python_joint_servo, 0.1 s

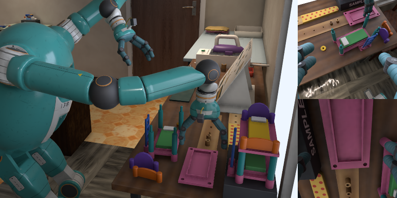R joints 97 40 -48 49 -109 99 35, 664 -210 93, 0 1 -100, -99 16 1, 115, tips 0 -67 146, 12 65 147, -12 65 147. L joints 144 73 -89 140 -101 59 -16, 424 36 295, 56 -39 -73, -57 -82 0, 99, tips 0 59 146, 12 -58 146, -12 -58 147. Torso joints 410. Base. Camera 611 -1115 599, -12 92 -37, 99 13 -1
right.servo_j([1.693, 0.698, -0.846, 0.862, -1.908, 1.725, 0.617])
right.gripper.move(0.115)
right.move_thumb(0.000, -0.067, 0.146)
right.move_index(0.012, 0.065, 0.147)
right.move_middle(-0.012, 0.065, 0.147)
left.servo_j([2.509, 1.278, -1.552, 2.443, -1.758, 1.027, -0.284])
left.gripper.move(0.099)
left.move_thumb(0.000, 0.059, 0.146)
left.move_index(0.012, -0.058, 0.146)
left.move_middle(-0.012, -0.058, 0.147)
torso.move(0.410)
base.move(0.000, 0.000, 0.000)

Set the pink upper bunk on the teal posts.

right.servo_j([1.683, 0.688, -0.859, 0.850, -1.919, 1.709, 0.605])
right.move_index(0.012, 0.066, 0.146)
right.move_middle(-0.012, 0.066, 0.146)
left.gripper.move(0.100)
left.move_index(0.012, -0.058, 0.147)
